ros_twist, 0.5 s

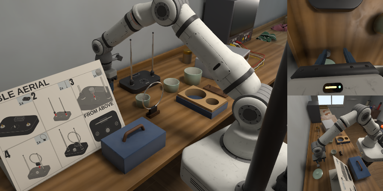R 661 213 44, 1 0 -100, -96 -27 -1, 55. Camera -292 651 652, 71 -48 -52, -56 -83 0

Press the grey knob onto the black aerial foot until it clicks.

twist: {linear: {x: 0.055, y: 0.055, z: 0.000}, angular: {x: 0.00, y: 0.00, z: 0.00}}
gripper: {position: 0.055}
